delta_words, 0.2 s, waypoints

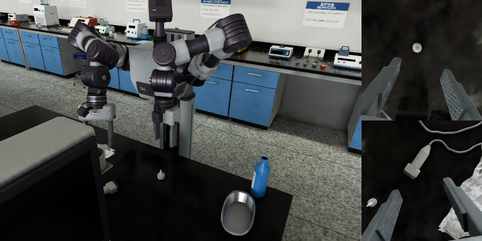R -265 480 750, 0 97 -24, -100 0 0, 67. L -45 490 795, 1 100 0, 78 0 -63, 64. Camera 653, 1 45 89, 100 -3 0

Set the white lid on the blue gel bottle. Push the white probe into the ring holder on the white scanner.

R left 5 down 36 near 17 tipnear 2 cw 24 tipright 7 close 3 L left 14 down 31 cw 1 close 3
